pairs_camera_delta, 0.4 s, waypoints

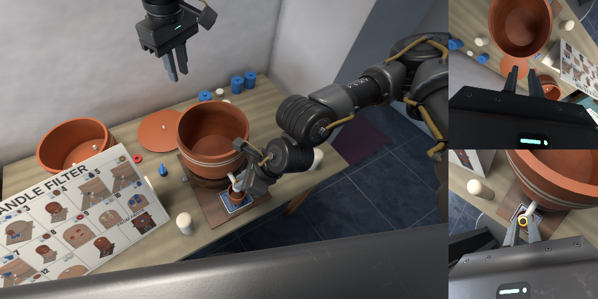R 44 91 608, -42 38 83, 29 -80 52, 17. L -104 -175 487, 0 54 84, -60 67 -43, 22. Base. Head -7 57. Camera 717, 0 -54 -84

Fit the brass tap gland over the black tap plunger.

R: position x=-1 y=+0 z=+1 rotation rx=+0.0 ry=+0.0 rz=+0.1 grip=+13 | L: position x=+0 y=+0 z=+0 | base forward=+0 left=+0 turn_left=+0.0
